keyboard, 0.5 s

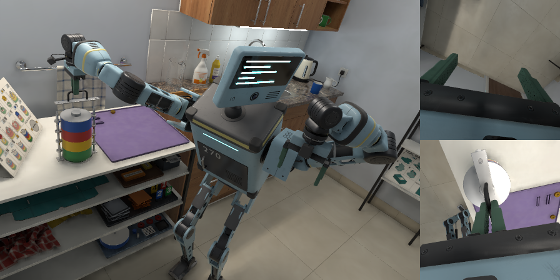R -476 586 1215, 0 100 0, -65 0 76, 7. L 378 496 743, 0 100 0, 84 0 -54, 110. Base. Camera 921, 10 50 86, 98 -20 0

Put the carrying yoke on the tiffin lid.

R> a4 f20 s11 x7
